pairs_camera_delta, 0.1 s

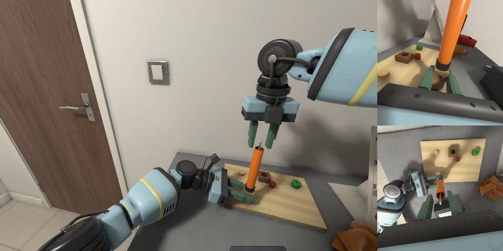R 190 46 421, 0 89 45, 99 5 -10, 35. L 189 214 499, 96 26 -8, -19 44 -88, 28. Base. Camera 465, 0 -90 -45

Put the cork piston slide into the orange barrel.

R: position x=+1 y=+0 z=+0 grip=+14 | L: position x=-1 y=+3 z=+2 rotation rx=+0.0 ry=-0.2 rz=+0.5 grip=-28 | base forward=+0 left=+0 turn_left=+0.0
